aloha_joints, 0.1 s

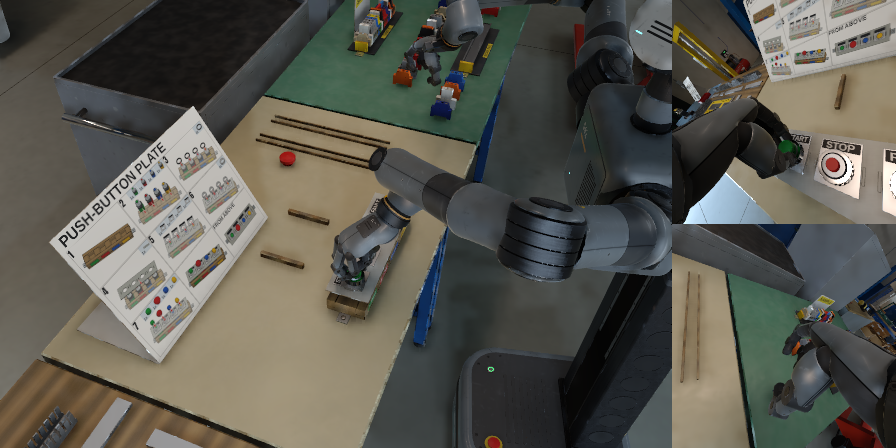R joints 116 121 -110 123 -113 83 -101, 438 -431 153, 1 -1 -100, 57 -82 1, 29, tips 17 15 108, 27 77 109, 6 44 75, -13 40 66. L joints 112 67 -110 113 -110 73 -76, 537 166 91, 4 3 -100, -85 -53 -4, 16, tips 17 -29 123, 25 -62 124, 6 -61 124, -14 -43 56. Torso joints 617. Base. Camera 455 949 991, 10 -70 -71, -99 -14 0
[1.963, 1.164, -1.914, 1.964, -1.917, 1.272, -1.332, 0.17, 0.017, -0.029, 0.123, 0.025, -0.062, 0.124, 0.006, -0.061, 0.124, -0.014, -0.043, 0.056, 2.019, 2.115, -1.919, 2.151, -1.971, 1.445, -1.766, 0.30, 0.017, 0.015, 0.108, 0.027, 0.077, 0.109, 0.006, 0.044, 0.075, -0.013, 0.040, 0.066, 0.617, 0.000, 0.000, 0.000]

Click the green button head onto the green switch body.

[1.937, 1.145, -1.925, 1.950, -1.931, 1.254, -1.321, 0.02, 0.022, -0.064, 0.107, 0.023, -0.042, 0.116, 0.006, -0.043, 0.115, -0.013, -0.042, 0.057, 2.018, 2.100, -1.922, 2.139, -1.967, 1.444, -1.763, 0.29, 0.016, 0.016, 0.107, 0.026, 0.078, 0.109, 0.006, 0.043, 0.075, -0.013, 0.040, 0.066, 0.617, 0.000, 0.000, 0.000]
